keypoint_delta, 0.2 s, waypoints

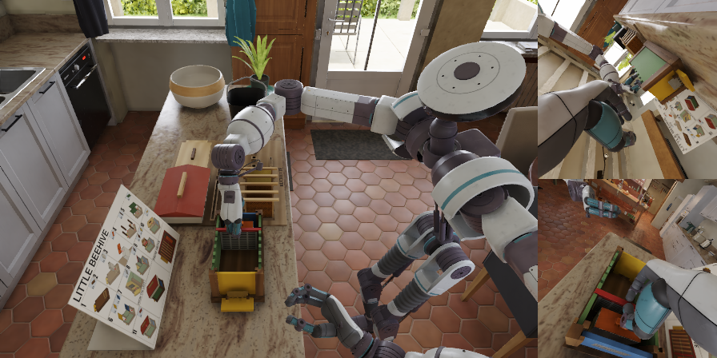R -89 893 752, 7 100 1, -7 2 -100, 0, tips 24 43 134, 27 70 136, 9 56 78. L 76 833 440, -97 -24 -1, -1 7 -100, 26, tips 21 -35 153, 29 -81 154, 6 -81 155. Base. Camera 1986, 1 66 75, 100 -2 0

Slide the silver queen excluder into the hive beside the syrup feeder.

R500499500500500504500500495t500499500i500501500m500500500 L500500500500500496500500505t500501501i500501500m500500500 B500500500
